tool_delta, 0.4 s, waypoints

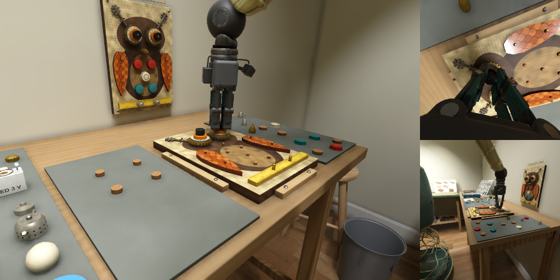R 32 161 595, -1 100 0, 12 0 -99, 18. Camera 1008, 1 34 94, 100 -3 0

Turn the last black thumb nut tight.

R501499498500501490510
